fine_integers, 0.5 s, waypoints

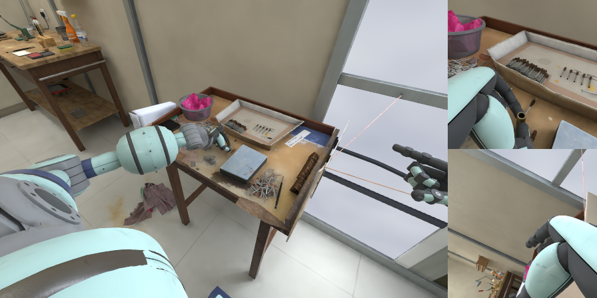R 482 -60 266, -26 95 17, 96 27 -5, 72, tips 15 -12 123, 15 105 124, 6 44 75, -10 40 66. L 593 382 12, 44 -45 -78, -71 -71 1, 1, tips 18 -34 106, 19 -56 108, 6 -44 66, -10 -41 59. Camera 115 50 520, 59 45 -67, 60 -80 -1
48203,-5955,26574,-9315,-11551,-10363,7193,1511,-1230,12298,1547,10550,12379,595,4375,7462,-1003,4037,6592,59348,38195,1192,25347,-10422,8851,52,1766,-3429,10601,1852,-5597,10832,636,-4366,6591,-980,-4114,5859

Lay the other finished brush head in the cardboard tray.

48196,-5963,26577,-9306,-11562,-10365,7156,1492,-1201,12307,1566,10563,12422,583,4305,7523,-1015,3996,6657,53300,38604,3059,24492,-11674,8557,0,1807,-3659,10457,1910,-5108,10607,637,-4466,6446,-979,-4196,5785
